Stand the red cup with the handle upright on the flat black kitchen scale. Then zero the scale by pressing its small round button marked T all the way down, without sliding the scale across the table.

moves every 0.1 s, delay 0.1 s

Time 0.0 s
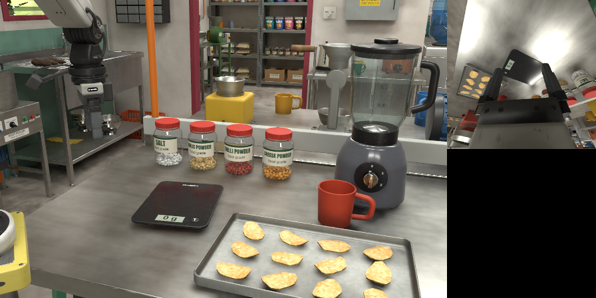C519 R435561450500600500455500589068

hold
R506501500500501500500
R514501499500502500500
R526502499500503500500
R536503499501504499496
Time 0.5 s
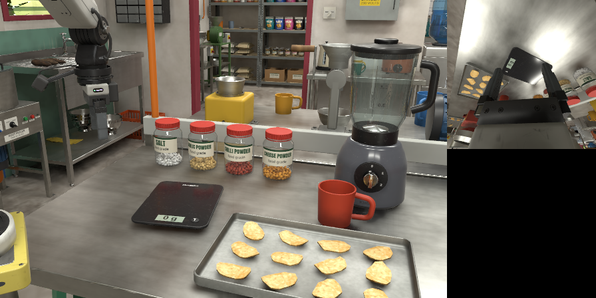C519 R439561449500600500457500590068

R544504498501506499500
R550505497501508499494
R553505498501509499500
R554505498501509499496
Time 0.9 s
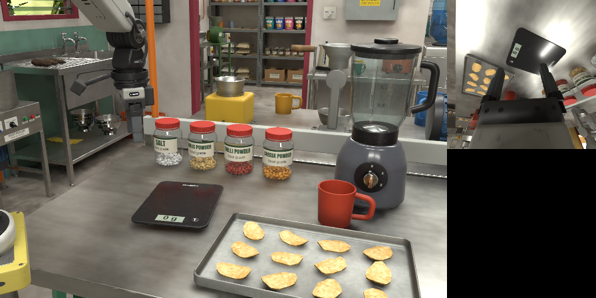C519 R458563449501600501466499594061

R554505498501509498500
R554505497501509498496
R554505498501509498500
R554505498501510499496
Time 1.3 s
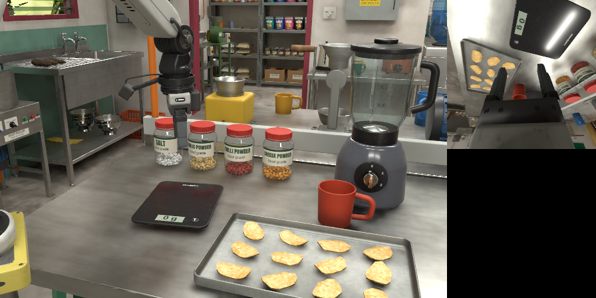C519 R481565448503600503479498598053

R553505498501510499500
R553505497501510498497
R554505498501510498500
R554505498501510499497
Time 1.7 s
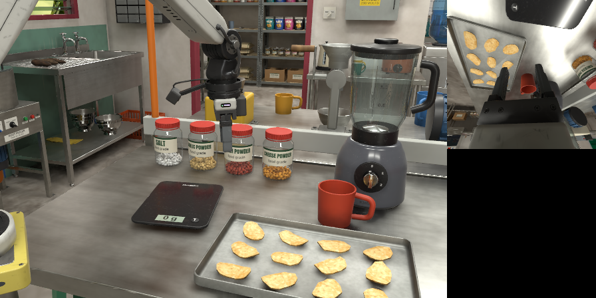C519 R504567447505600504493497600046

R554505497501510499500
R554505497501510498500
R554507498501509498500
R553509498501508499500
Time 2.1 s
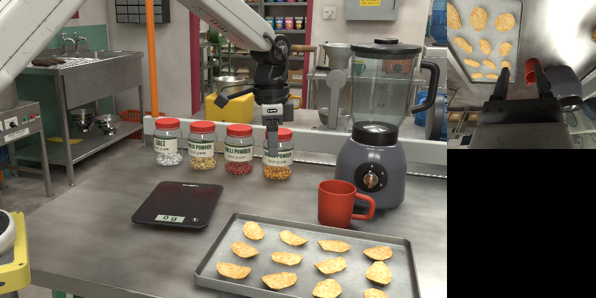C519 R527569446507600504508495600043

R552512498501508499500
R551515499501508498500
R545520499500507498500
R535523499500505499500
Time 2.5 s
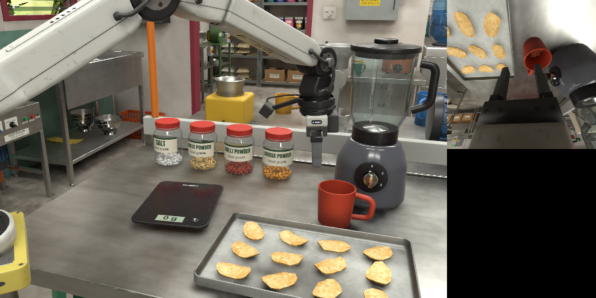C519 R549575445509599504519494598043

R523522500
R513518501501501499500
R505512501
hold
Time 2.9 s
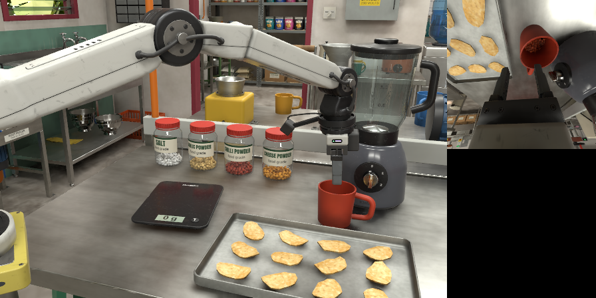C519 R557584445510599504523494597043

R500501500500500500500
hold
hold
R501503501
R501509501
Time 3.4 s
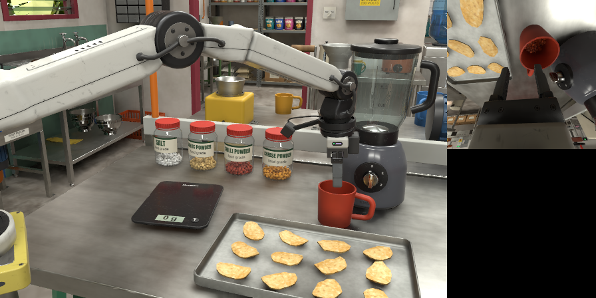C519 R558585445510599504523493597043

R501517501
R501524501
R501526501
R502523501500500500491
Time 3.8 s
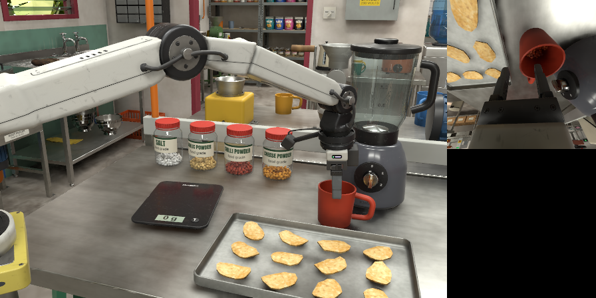C519 R558593446510599504523494597043

R502517501
R501512500
R501506500
hold
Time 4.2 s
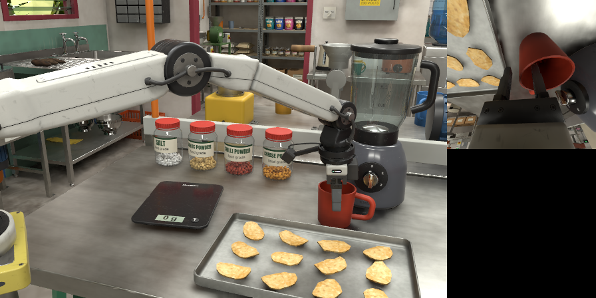C519 R559599446510599504523494597034

hold
R500499500500500500466
hold
R500500500
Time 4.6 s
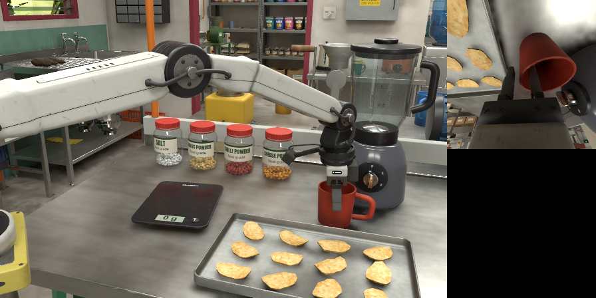C519 R559599446510599504523494597013

hold
hold
hold
hold
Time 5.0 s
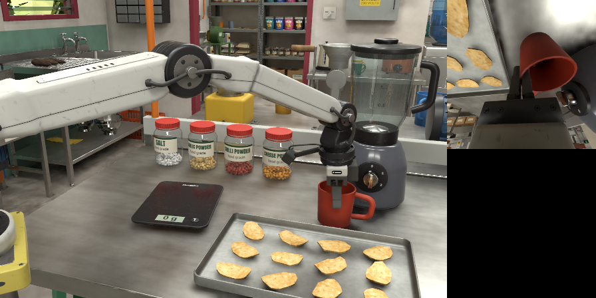C519 R559599446510599504523494597003

R499494500
R498486501
R494476502
R486472503
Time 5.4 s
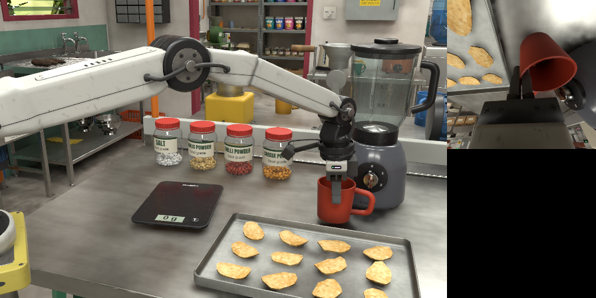C519 R558596446510599504523494597003

R474473506
R464478508
R455485510
R451493511
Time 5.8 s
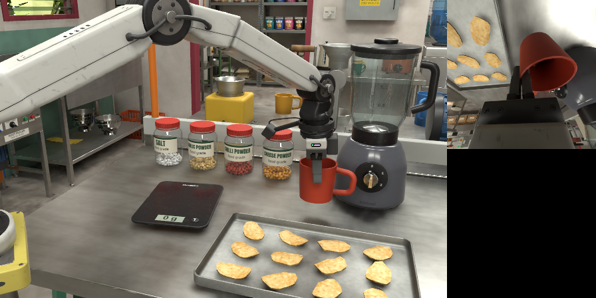C519 R546585449510599504523494597003

R448498512
R448499512
R448499512
R448500511
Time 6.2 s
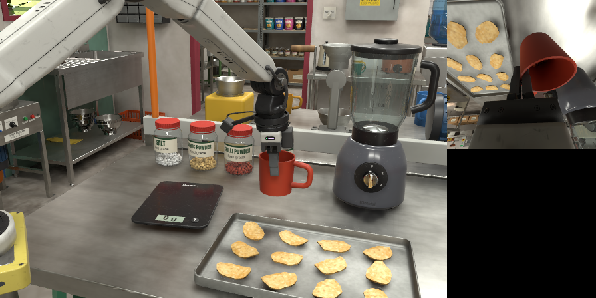C519 R524584454510599504523494597003

R448500511
R448500512
R448500512
R449500512
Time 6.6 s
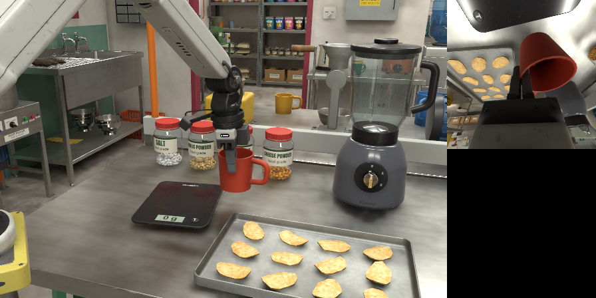C519 R502584458510599504523494597003

R450502511
R451505511
R458509509
R468512507
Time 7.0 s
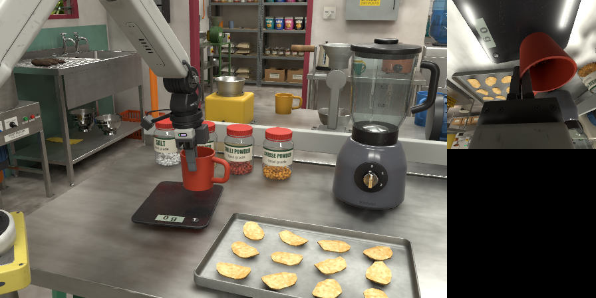C519 R481586463510599504523494597003

R481514504
R490513502
R497508501
R499503500
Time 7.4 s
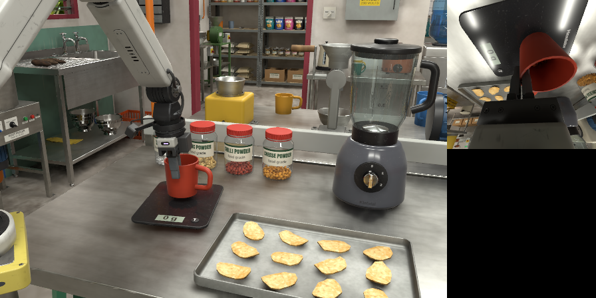C519 R473591465510599504523494597003

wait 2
R500500500
R500502500
R500504500
R500505501
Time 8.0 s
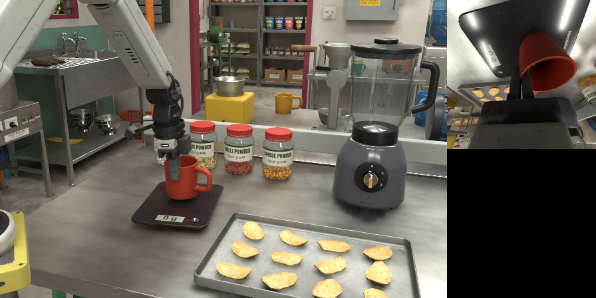C519 R473592465510599504523494597003

R500505501
R500505500
R500504500
R500503500
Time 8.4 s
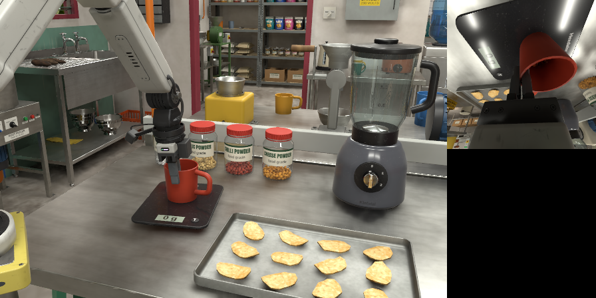C519 R473594465510599504523494597003

R500503500
R500500500
hold
hold
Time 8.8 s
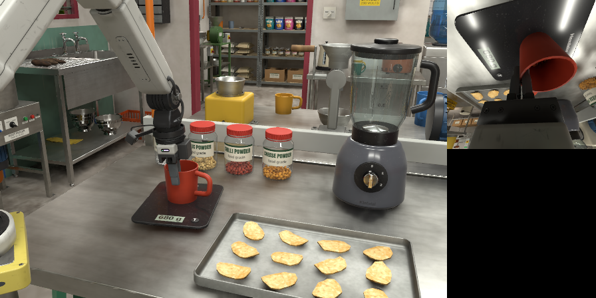C519 R473595465510599504523494597003

hold
hold
hold
R500500500500500500526
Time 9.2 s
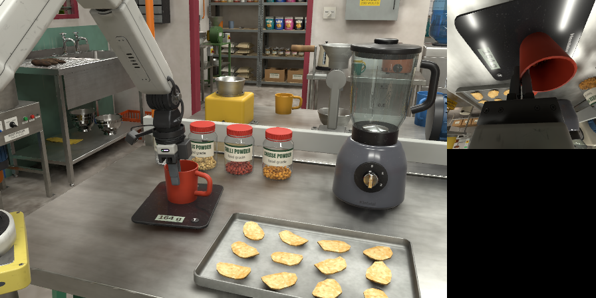C519 R473595465510599504523494597003

hold
hold
hold
hold
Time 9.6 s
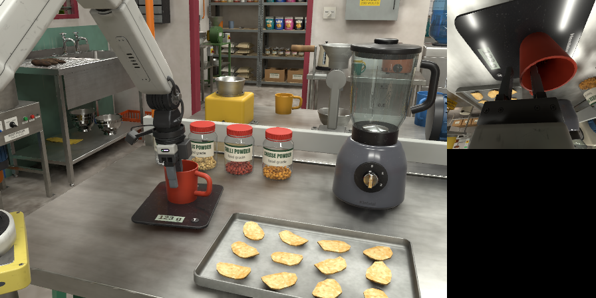C519 R473595465510599504523494597029

hold
R499493499
R499485499
R499475497
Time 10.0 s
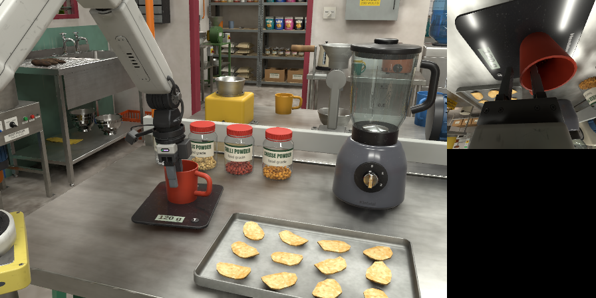C519 R473594465510599504523494597029

R501469493499500501472
R509471481499500503500
R517479470499500503500
R522494464498500504500
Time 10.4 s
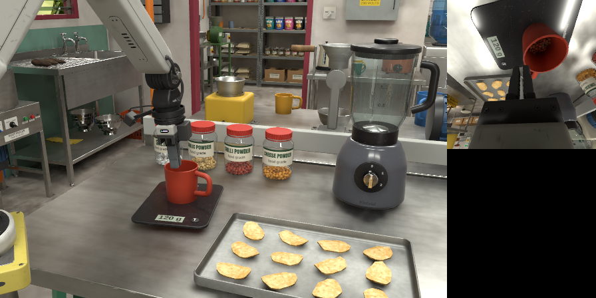C519 R474582461508600503523495597000

R523510465498500504500
R518528473498500503500
R511539483499500503500
R505540492499500502500
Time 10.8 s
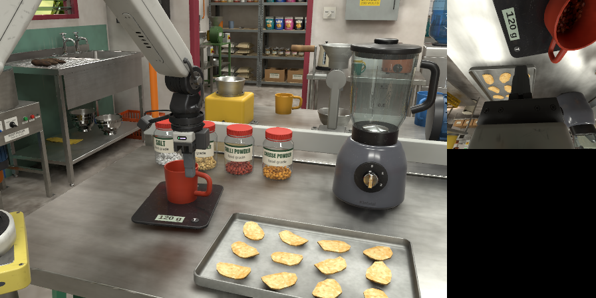C519 R483586447503600501523498597000

R502534497499500501500
R500524500
R500515500
R500507501
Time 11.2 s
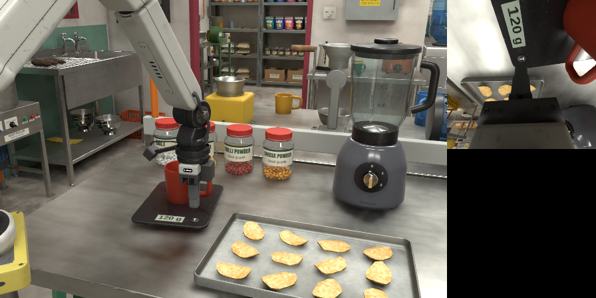C519 R484600445500600500523500597000

hold
R500500500
hold
R500501500
R500503500
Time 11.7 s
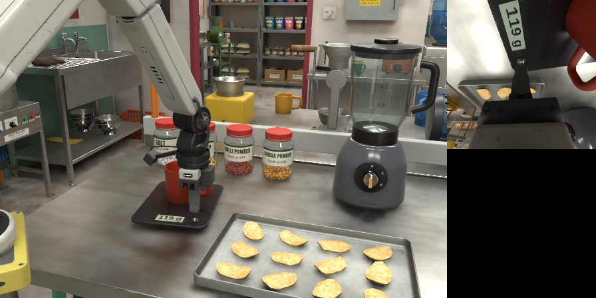C519 R484602445501600500523500597000

R500505500
R500505500
R500505500
R500506500
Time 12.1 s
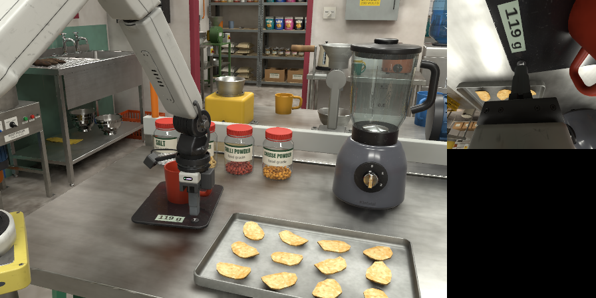C519 R484604445500600500523500597000

R500506500
R500506500
R500506500
R500506500
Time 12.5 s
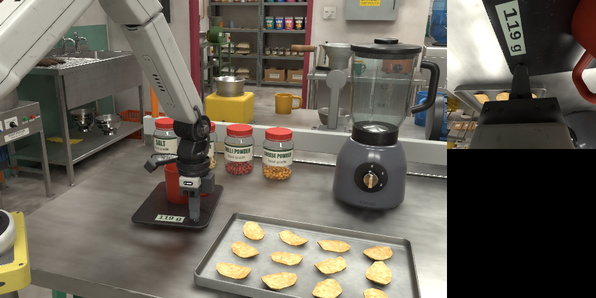C519 R484606445501600500523500597000

R500505500
R500505500
R500505500
R500500500
hold
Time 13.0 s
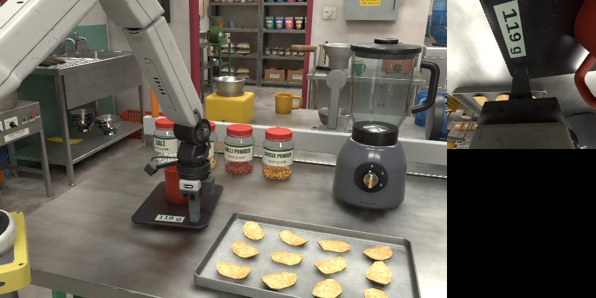C519 R484608445500600500523500597000

hold
hold
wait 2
R500494500
R500487500
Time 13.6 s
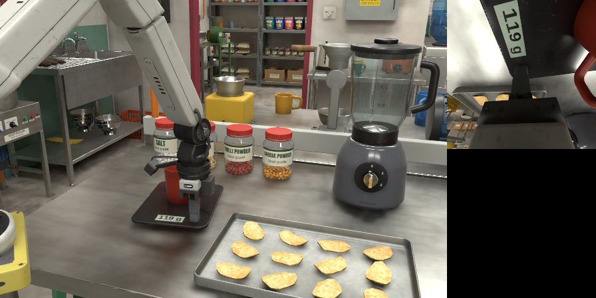C519 R484607445500600500523500597000

R500479500
R500472500
R500464500
R499459499500500501540
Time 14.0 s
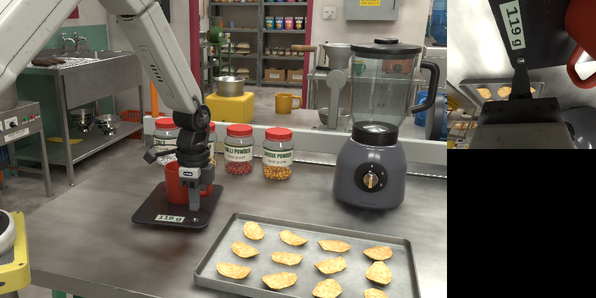C519 R484599445501600500523500597000

R496457495500500501540
R493458491500500500540
R490462488500500500536
R487467485
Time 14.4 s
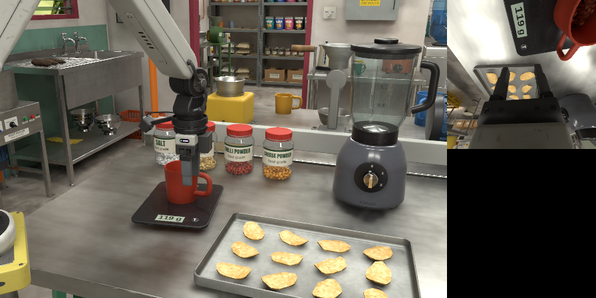C519 R483581443500600500523500597051

R487474485
R489481487
R492487491
R495492494
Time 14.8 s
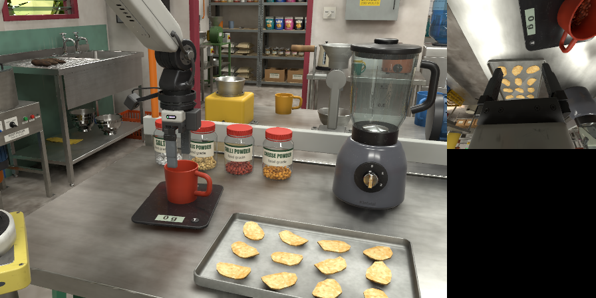C519 R478570437500600500523500597068

R498496497
hold
hold
hold
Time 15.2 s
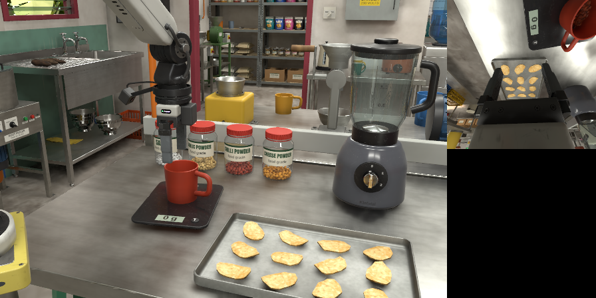C519 R476568435500600500523500597068

hold
hold
hold
hold
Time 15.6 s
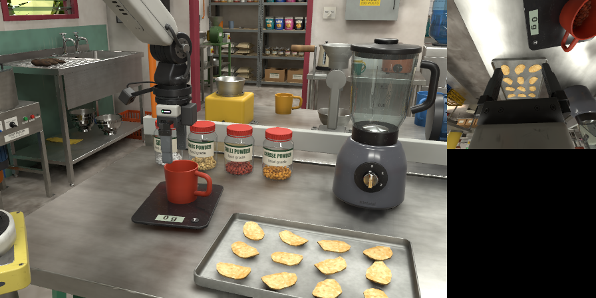C519 R477568435500600500523500597068

hold
hold
hold
hold
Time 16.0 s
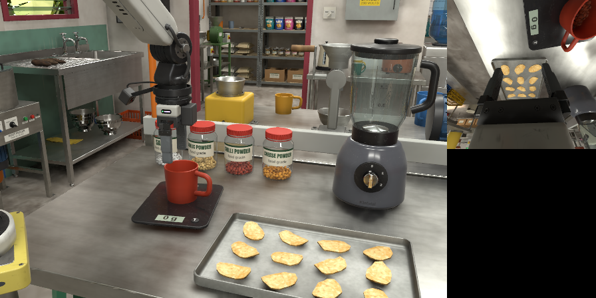C519 R477568435500600500523500597068

done
